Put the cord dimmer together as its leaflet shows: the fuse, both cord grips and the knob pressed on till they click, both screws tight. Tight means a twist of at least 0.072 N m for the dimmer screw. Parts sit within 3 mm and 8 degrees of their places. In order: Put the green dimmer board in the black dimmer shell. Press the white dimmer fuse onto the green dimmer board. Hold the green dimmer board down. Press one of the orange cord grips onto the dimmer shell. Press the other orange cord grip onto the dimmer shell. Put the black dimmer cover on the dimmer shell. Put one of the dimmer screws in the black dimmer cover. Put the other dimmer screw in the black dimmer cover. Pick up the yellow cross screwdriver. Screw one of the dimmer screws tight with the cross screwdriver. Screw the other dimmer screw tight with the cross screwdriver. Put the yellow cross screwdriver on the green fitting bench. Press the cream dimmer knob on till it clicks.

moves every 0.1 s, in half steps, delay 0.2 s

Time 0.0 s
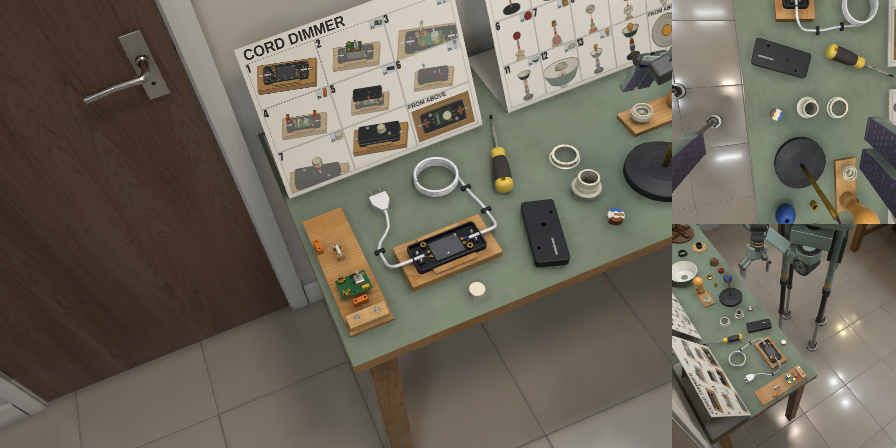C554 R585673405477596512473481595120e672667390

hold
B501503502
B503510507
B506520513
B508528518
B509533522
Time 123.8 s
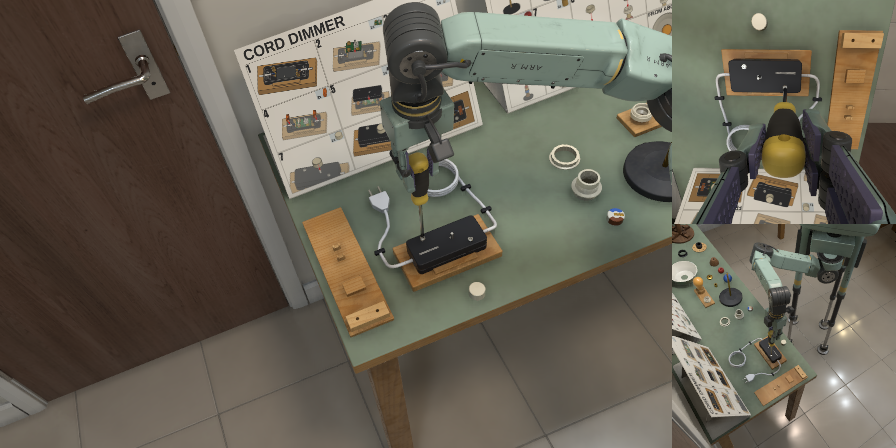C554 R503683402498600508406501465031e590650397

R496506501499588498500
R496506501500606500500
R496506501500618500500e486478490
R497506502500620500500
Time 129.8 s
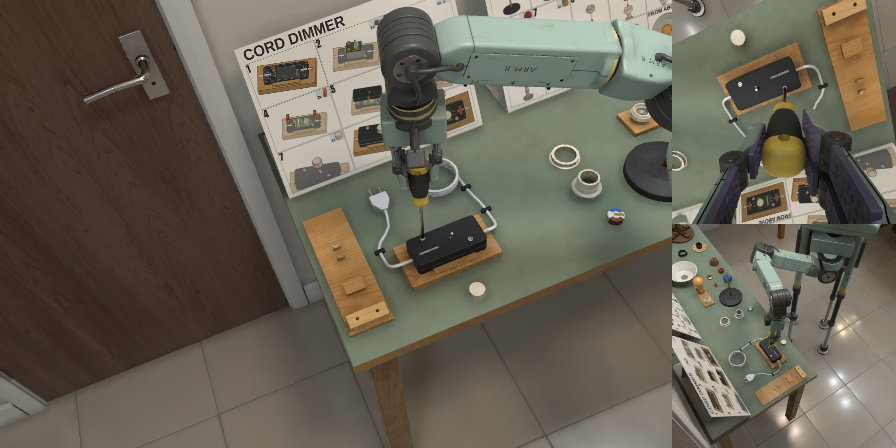C554 R502683402503600507406501534031e588646395

R497506502500616500500
R498506504500618500500
R498506504500618500500
R499506506500618500500e498494497
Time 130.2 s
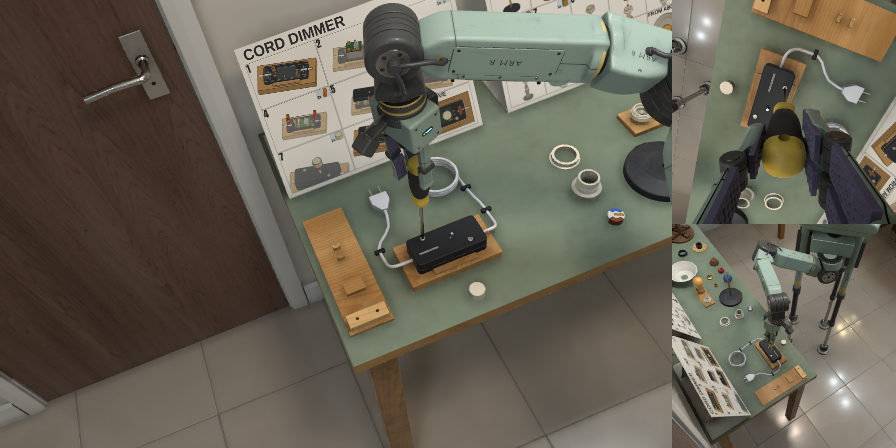C554 R501683403507600502455501589031e585641393

R499506506500620500500e503500501
R501506504500618500500e505506504
R502506503502618499500e511504502
R502506503502616499500e514508503
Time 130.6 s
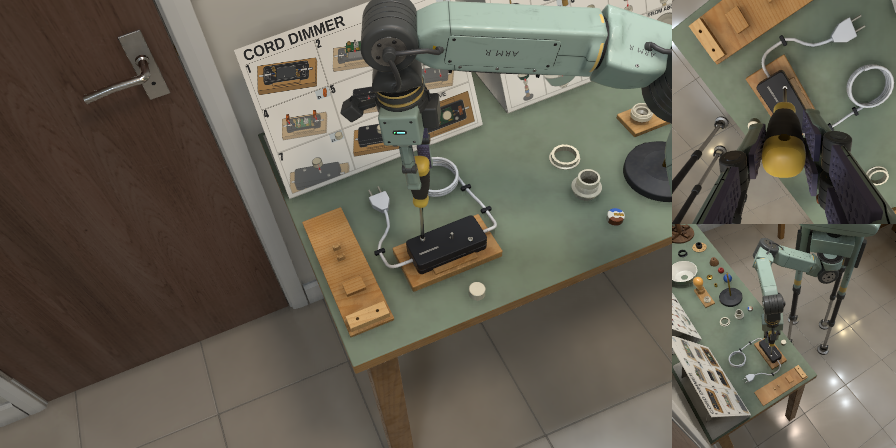C554 R501683404506600496540501592031e585640393

R502506503500616500500e518506502
R502506503500618500500e521512505
R504506502500618500500e521506502
R504506502500618500500e523508501
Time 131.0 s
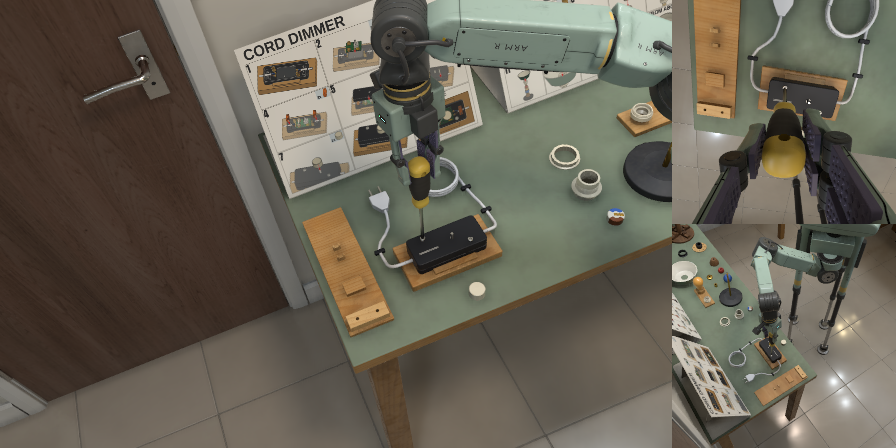C554 R502683405500600493598501519031e588642393

R504506499502616499500e521516505
R504506499502620499500e521508502
R504506499500618500500e520498498
R503506498500614500500e514504500
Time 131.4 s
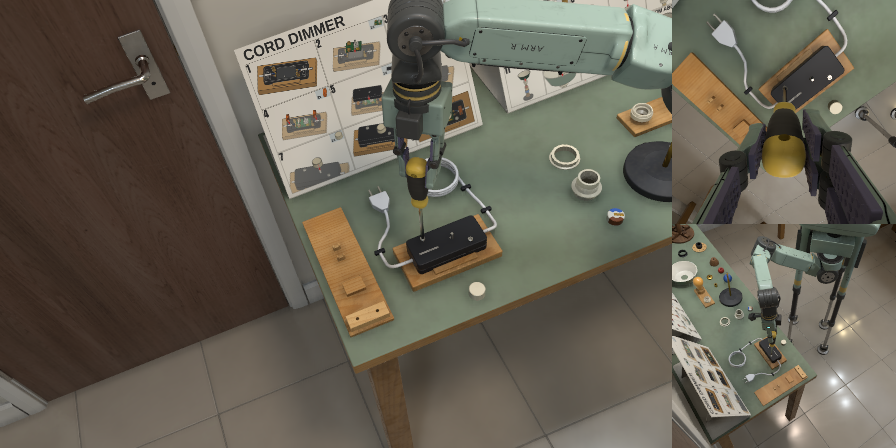C554 R503683404494600495578501437031e593643394

R501506497501598497500e509504499
R501506497499574498500e503512505
R500506500500544500500
R500506500500518500500
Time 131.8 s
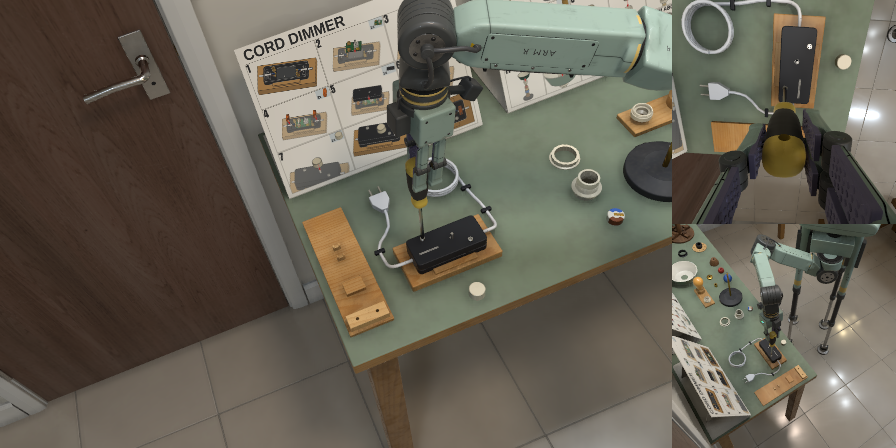C554 R503683404493600499529501404031e595644394

hold
hold
R501500502
R501492502500496500500e497504502
R499492503500472500500e491514508
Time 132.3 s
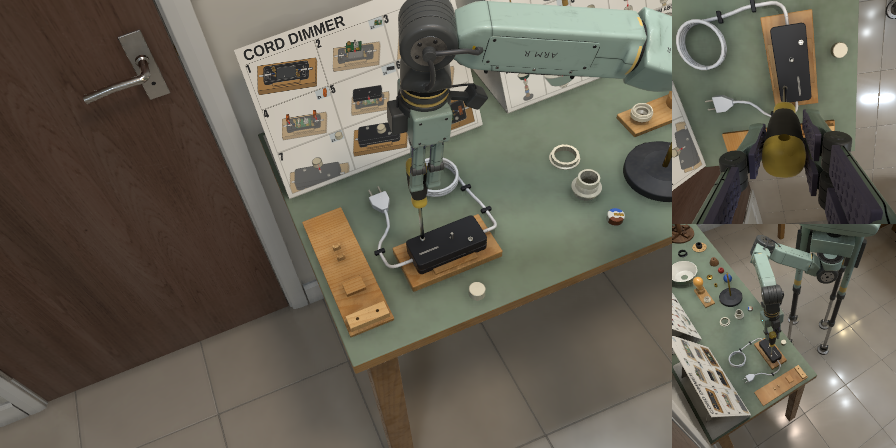C554 R503683404492600500521501402031e595644394

R498496501500442500500
R497500502500414500500
R497500502502394499500
R497500502502386499500
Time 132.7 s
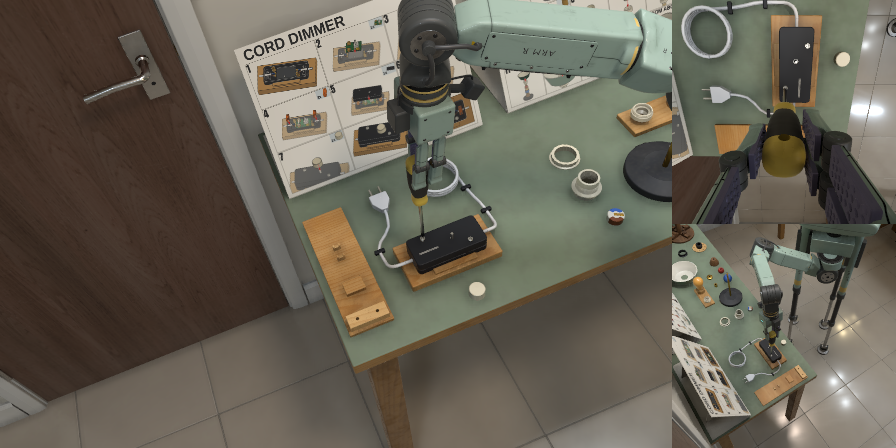C554 R503682404493600497557501418031e593648396

R497500502500384500500e476508504
R497500502500386500500e478500500
R496498501500384500500e481490496
R494500499500386500500e480492499
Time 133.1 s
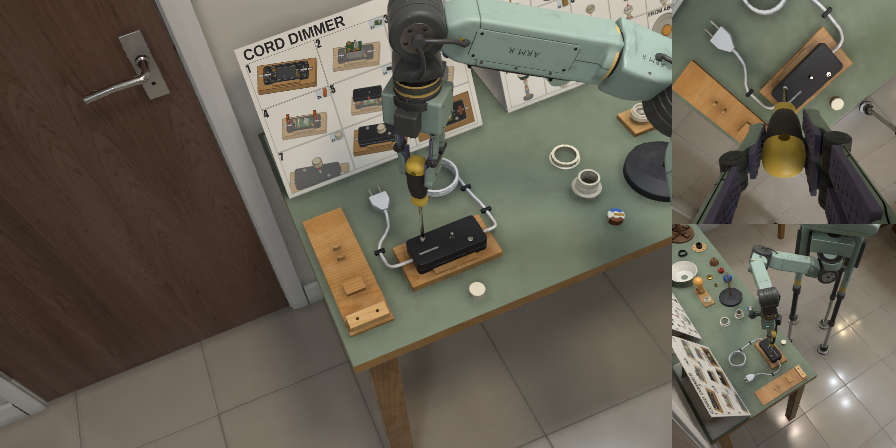C554 R503682405498600493598501480031e588652397

R496500498500384500500e485486496
R496500498500384500500
R495498496500384500500e487488495
R497500495500386500500
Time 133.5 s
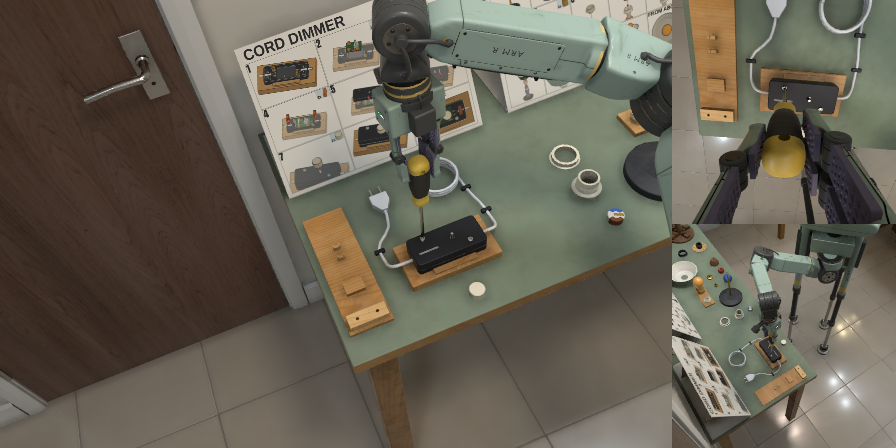C554 R502682405504600494579500561031e584650397

R499498496500384500500e497488495
R501500497498384501500e502490496
R501500494500384500500
R501500494500386500500e507500500
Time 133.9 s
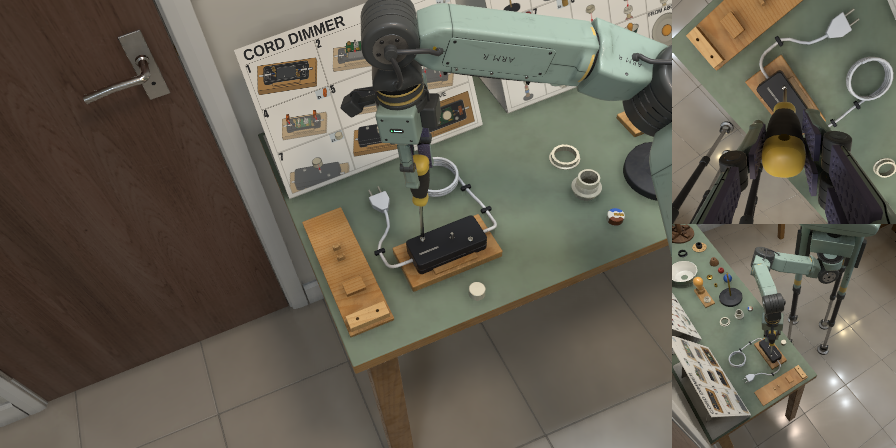C554 R501682404507600499504500600031e583648396

R502500496500386500500e509496499
R503498498499386498500
R503498498500384500500e517502500
R503500498500384500500e519500499
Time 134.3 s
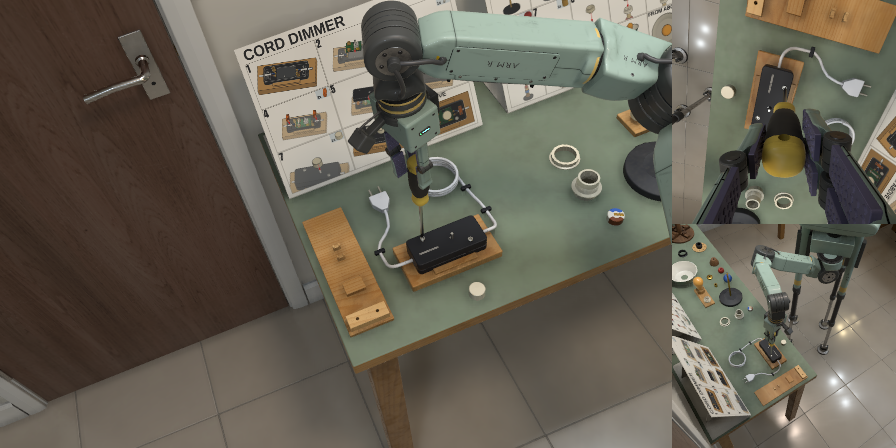C554 R502682403505600506420501560031e584649397

R506500498500386500500e519510504
R504500499499402498500e519500499
R503502501499426498500
R501504502500458500500
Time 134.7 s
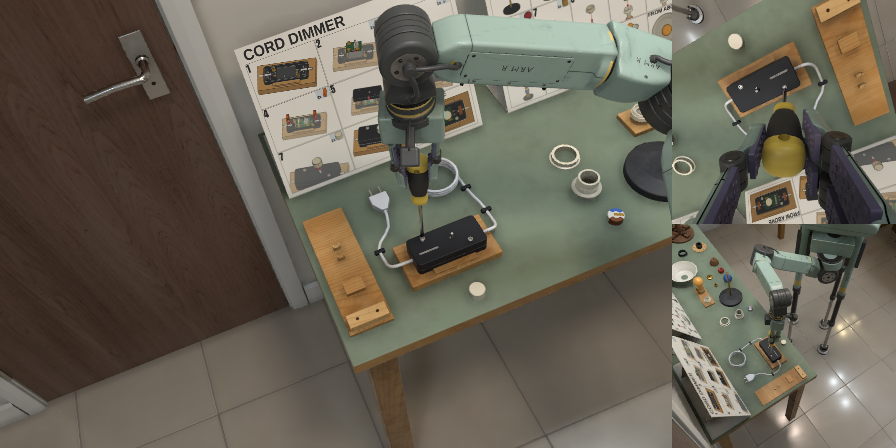C554 R502682402500600508400501491031e589649397

R501510502500490500500e506504501
R500510500500524500500e502490496
R497508499500552500500
R496508501499578498500
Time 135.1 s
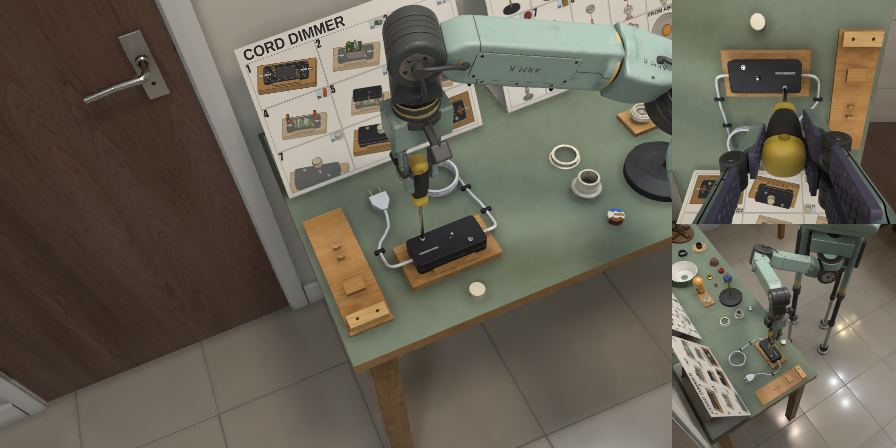C554 R503683402498600507405501469031e590649397

R496508501499596498500
R496508501500602500500e487486495
R496508501500604500500
R497508502500604500500
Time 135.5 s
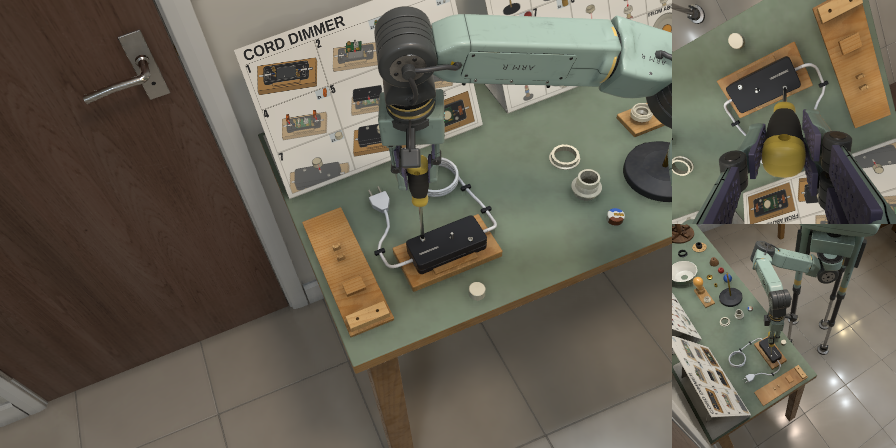C554 R502683402503600507404501527031e587645395

R497508502500606500500
R498508504500604500500
R498508504500600500500e493500500
R498508504500588500500e496510505
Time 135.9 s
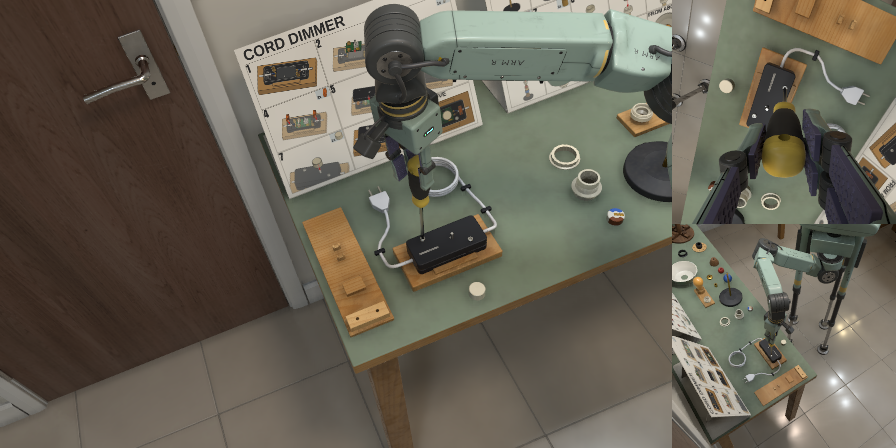C554 R501683403507600503450501587031e585640392

R499508503500570500500
R499508503500540500500
hold
hold
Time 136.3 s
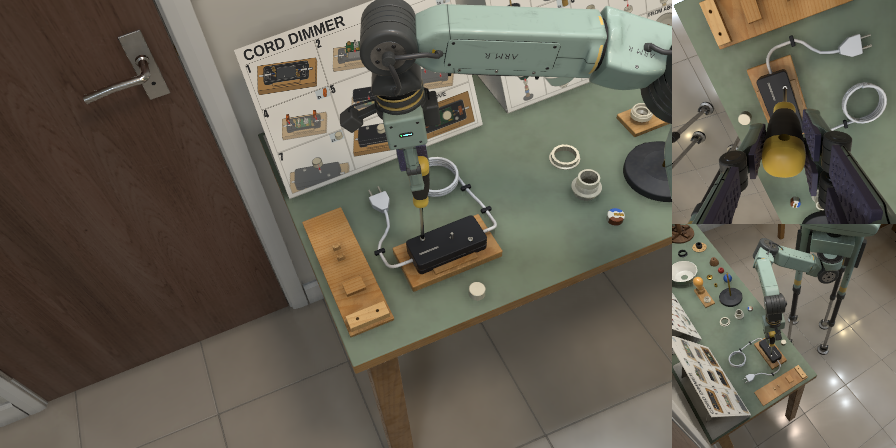C554 R501683403507600499505501600031e585640392

hold
R500508500500518500500
R499508503500534500500
R499508503500540500500e503516508
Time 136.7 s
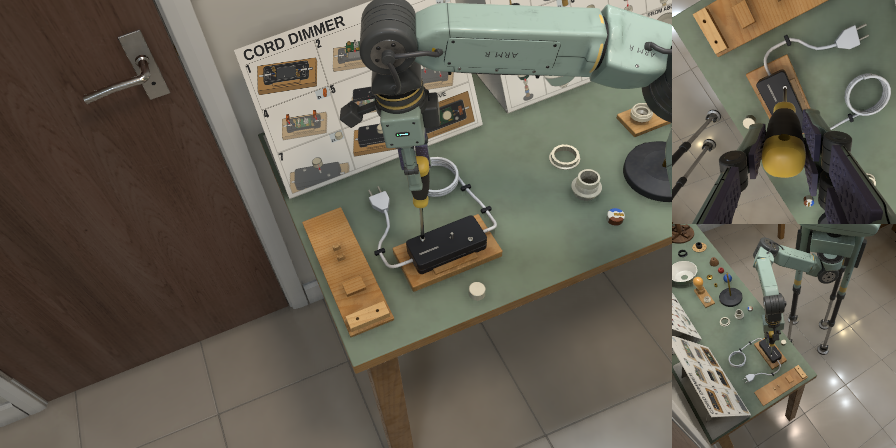C554 R501683404507600499509501600031e585639392

R499508503500542500500e502522510
R501508502500542500500
R501508502500540500500
R501508502500540500500
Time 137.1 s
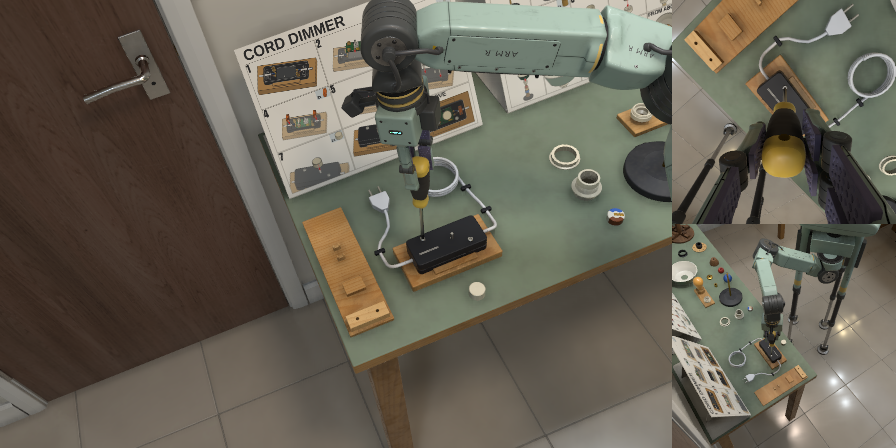C554 R501683404507600496538501593031e585641393

R499508503500542500500
R499508503500542500500e506516508
R501508502500542500500e505522511
R501508502500542500500
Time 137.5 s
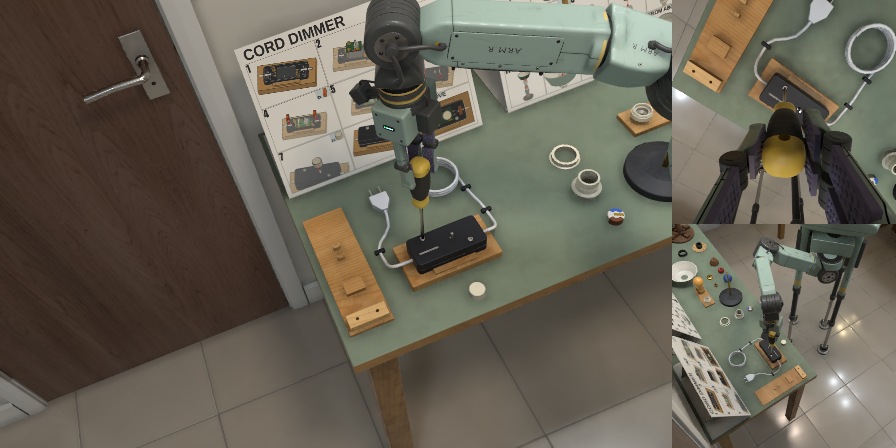C554 R501683404505600495563501578031e586641393

R501508502500542500500
R501508502500540500500
R501508502500540500500e508508504
R501508502500542500500e507520510
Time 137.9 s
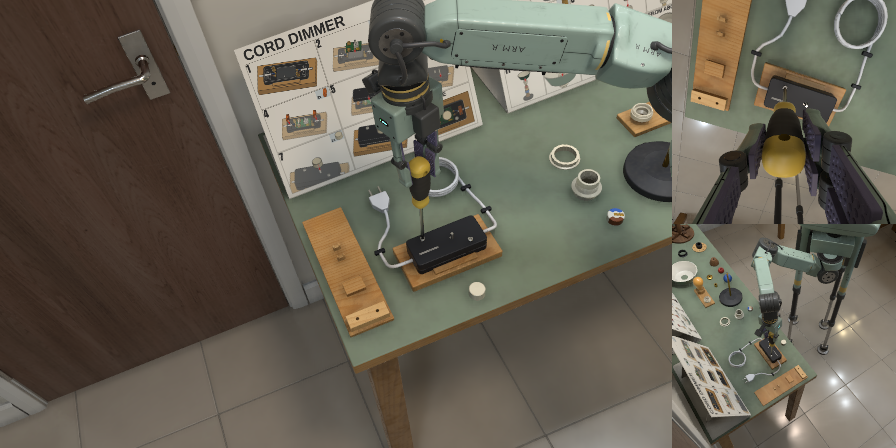C554 R502683404503600493585501553031e587640393

R501508502500542500500e507512507
R501508502500542500500
R501508502500542500500
R501508502502540499500e509500499
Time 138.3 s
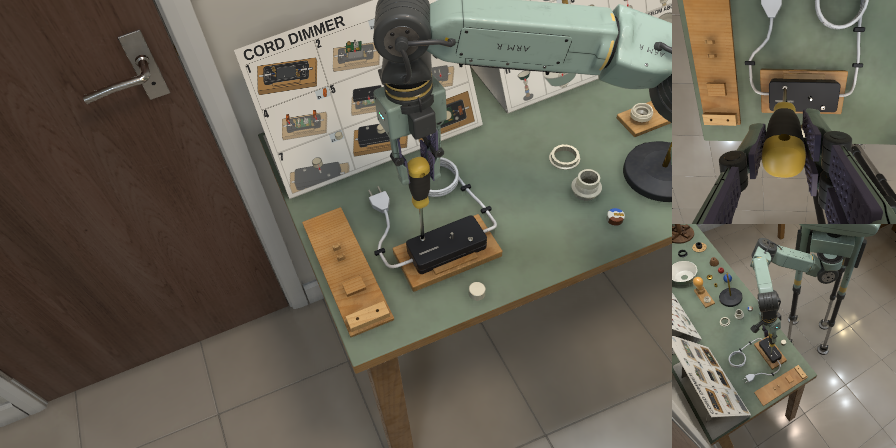C554 R502683405501600493597501525031e589642393

R500508500502540499500e506516505
R501508502500532500500e507518507
R498500501500498500500e500498500
R498500501500488500500
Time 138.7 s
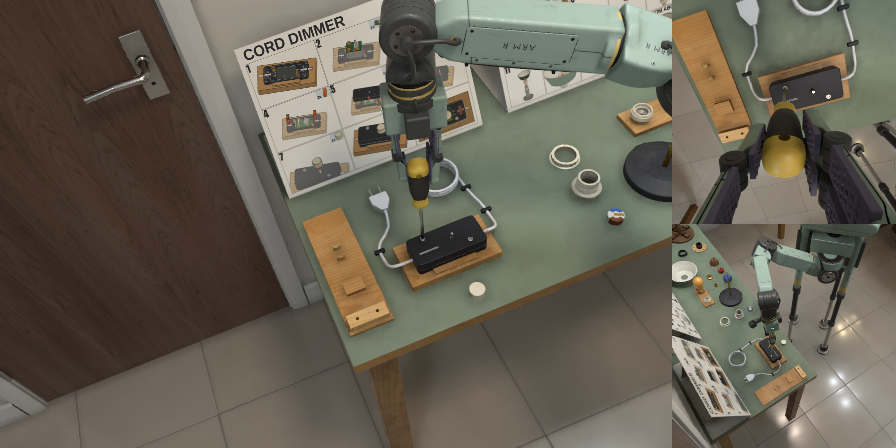C554 R502683404499600493600501500031e590643394

hold
hold
R500500500
hold
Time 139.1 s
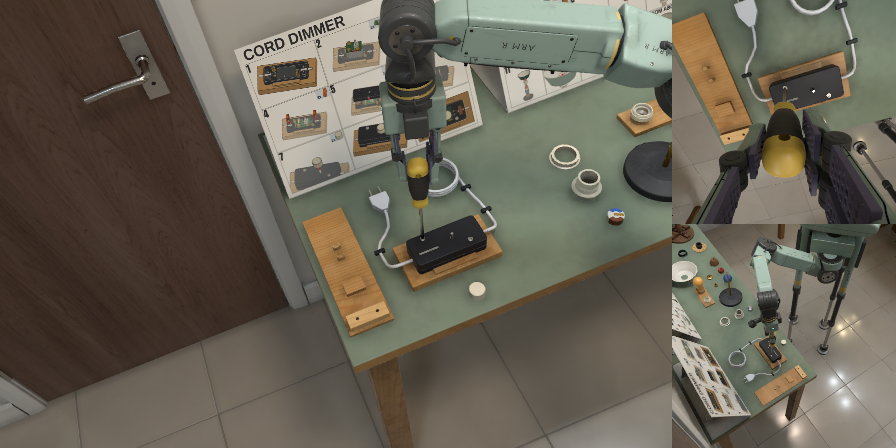C554 R502683405499600493600501505031e590642394

R502484503
R507460510503500501500
R523458533507500500500e506500498
R543476562513502498500e521518505
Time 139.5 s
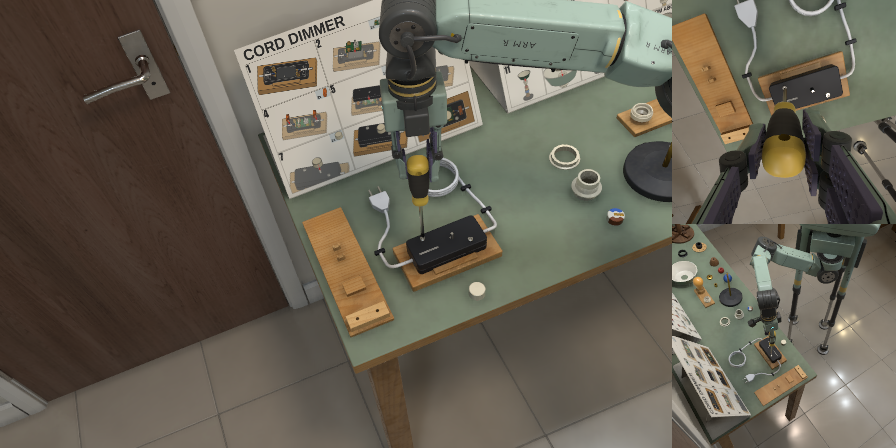C554 R503679406499600493600501505031e590641393

R555496583516504499500
R559504588517502500500
R560504590519502499500e540514501
R559504588519502499500e536516502
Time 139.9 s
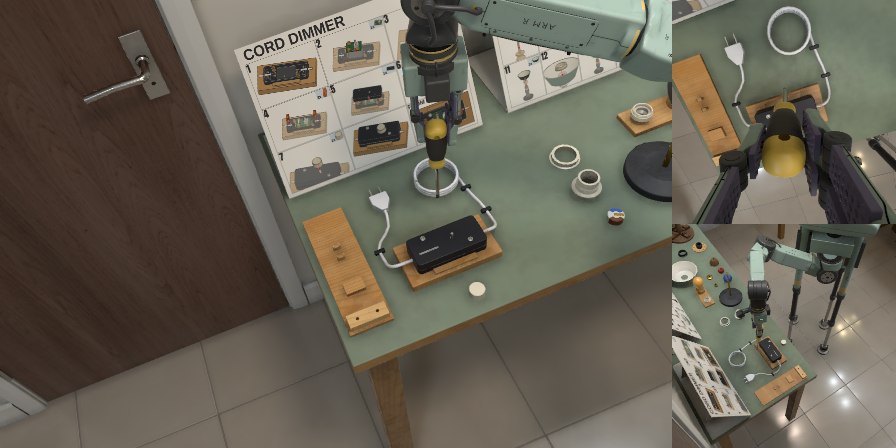C554 R513677422499600504600501504031e596643393

R560506590519502499500
R563506590519504499500
R563506590519504499500e532514497
R560506590519502499500e528524502
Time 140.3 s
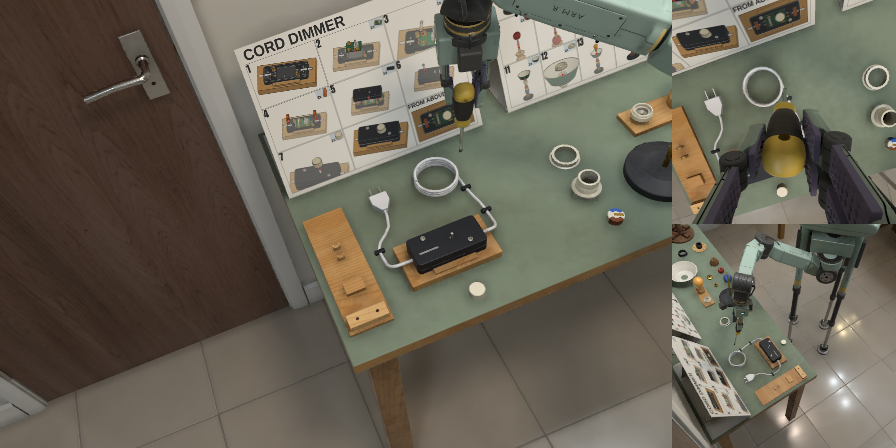C554 R528678444500598519600500501031e604646393

R557508589519502499500
R554508582517502500500
R543522562514502500500
R529544541510502500500
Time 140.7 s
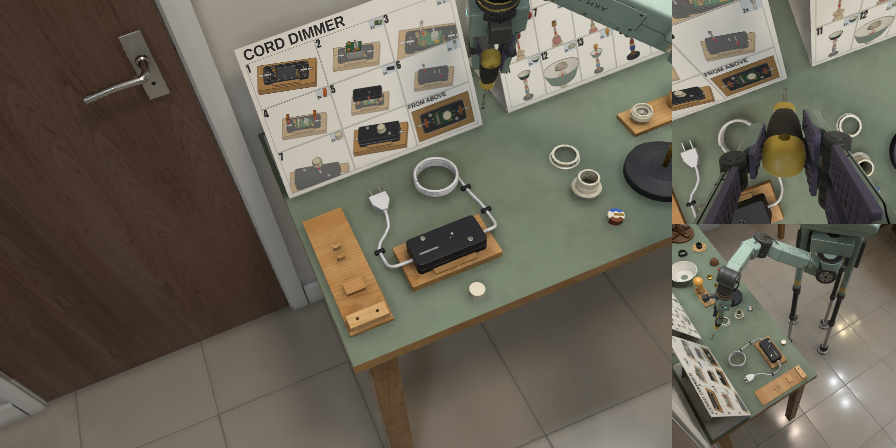C554 R538679460500595530600500500031e609650393

R512560521
R503564508503500501500
R500560500
R499548498
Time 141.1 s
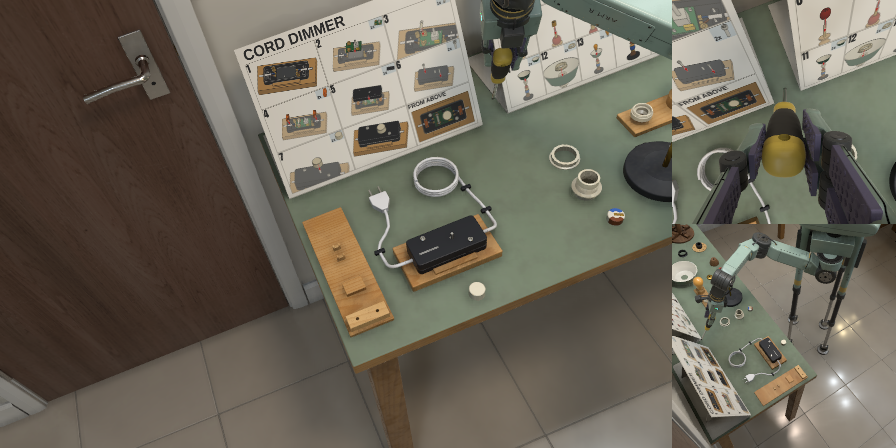C554 R542691466501594534600500499031e613656394

R499534498
R499520498
R500512493
R501512480
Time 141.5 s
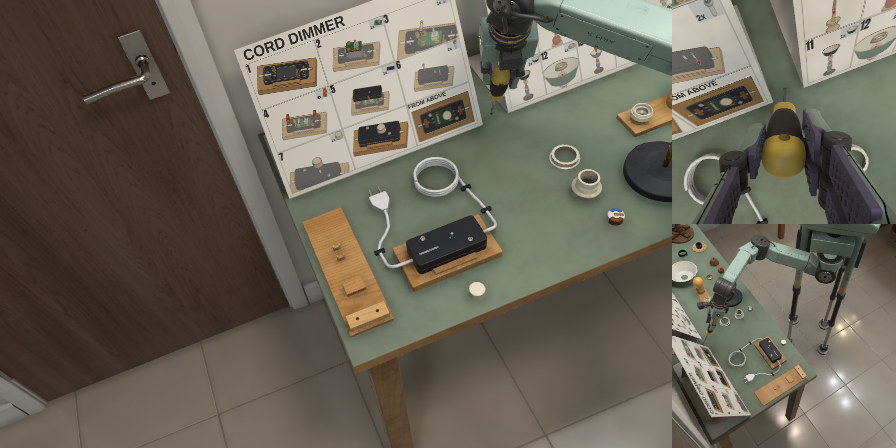C554 R542699466500594534600500499031e615659395

R499518467
R499526460
R499530460
R500532458
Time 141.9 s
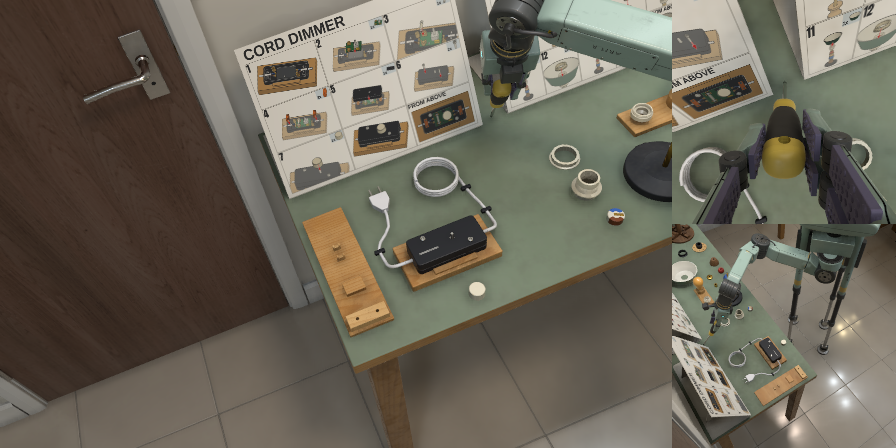C554 R542702460500593536600500499031e619660393

R500536461
R499538464
R499540467
R500540468
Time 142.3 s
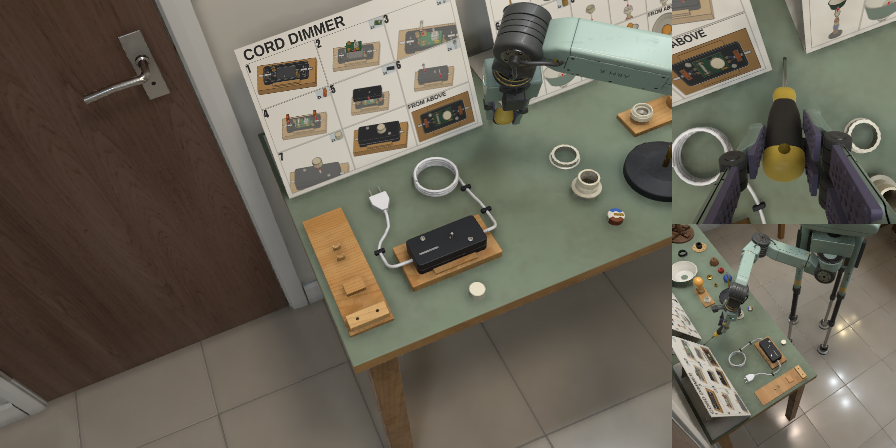C554 R542709452500593536600500499031e624663392

R499544471
R499544474
R499548474
R500548478
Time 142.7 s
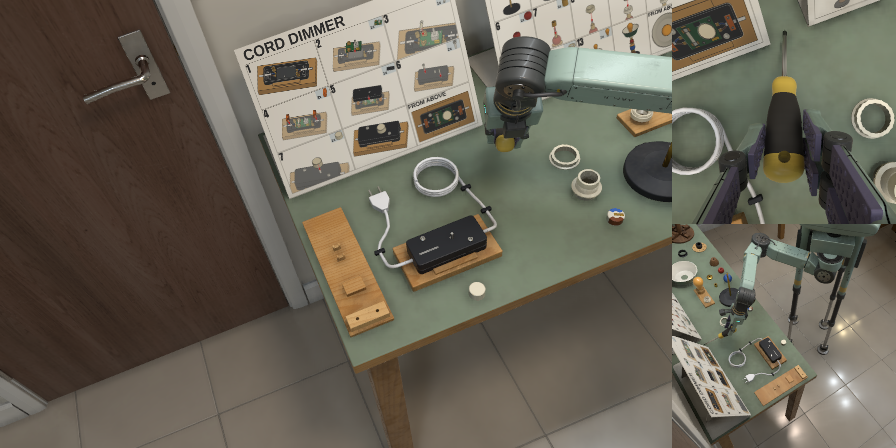C554 R542718445501593536600500499031e626666391

R499548481
R499548484
R498544487
R499536491
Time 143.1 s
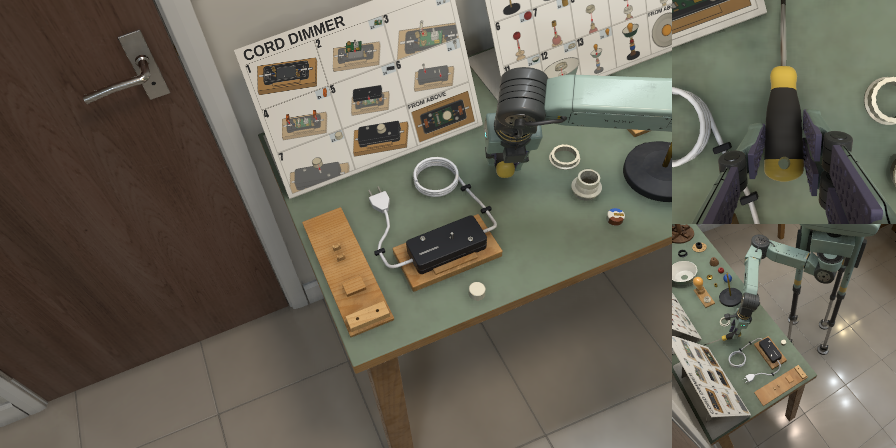C554 R542729441501593536600500499031e628671391

R499524496
R501510497
hold
hold
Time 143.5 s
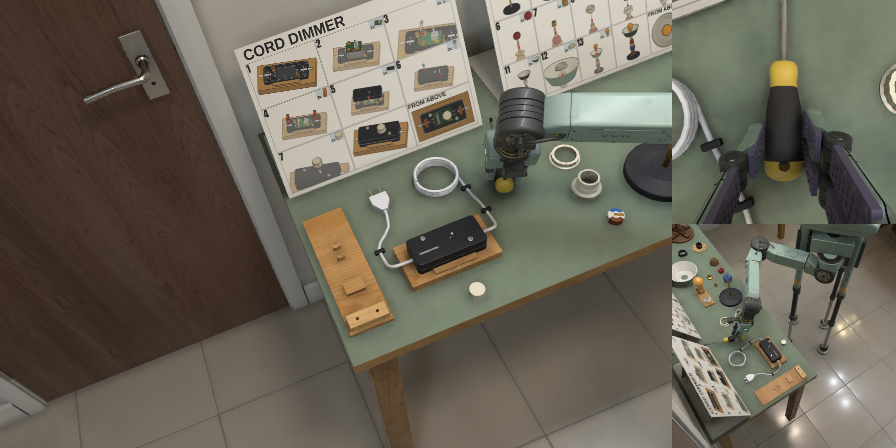C554 R542733440500593536600500499031e628673391

R500502500496500501517
hold
hold
hold
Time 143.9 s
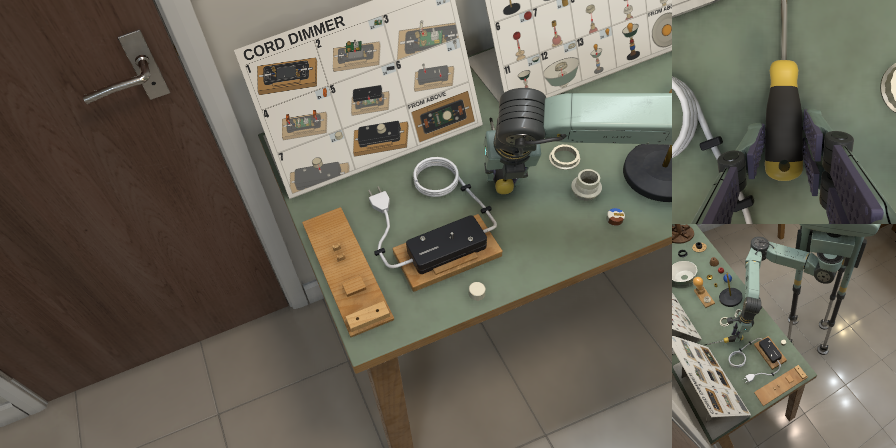C554 R542734440500594535600500499042e628673391

hold
R500482500
R500458500
R496442488498494501500
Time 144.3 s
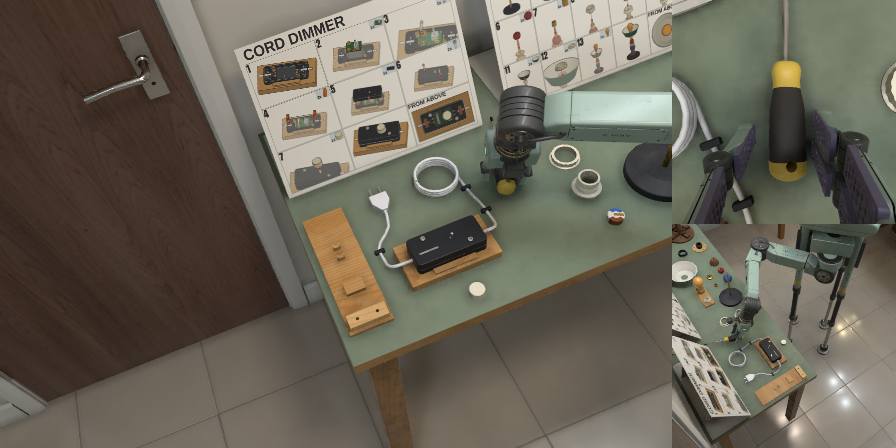C554 R542732440500594535600500499048e628673391

R489438471498488504500
R478454444497482507500
R471476420496474505500e518502490
R467490406497468502500e511508495
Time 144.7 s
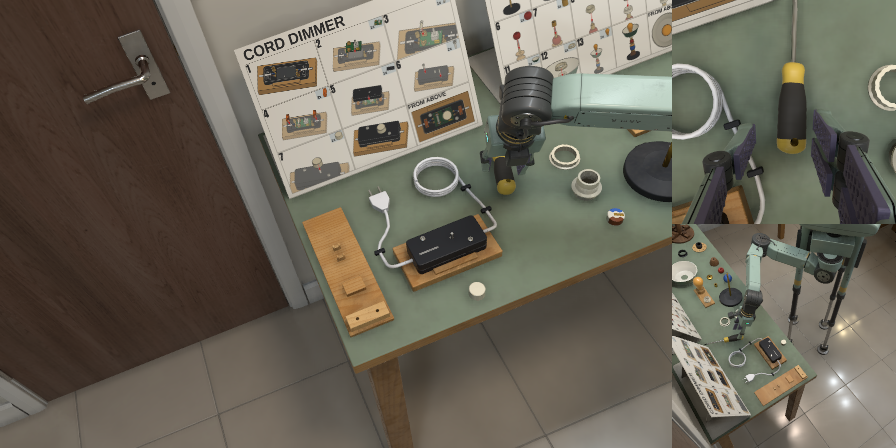C554 R540720433495594533600503507048e630668389

R467492404497468502500
R466492402496468501500
R465492400496468498500
R465494400498468497500
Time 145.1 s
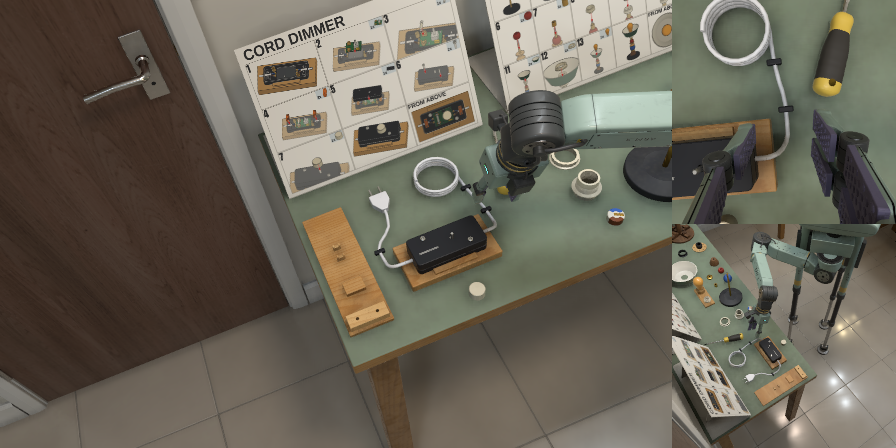C554 R533718413486595529595505530048e632668389

R467494404499470496500
R468498408499472496500
R471506416499474496500
R479526442501480497500
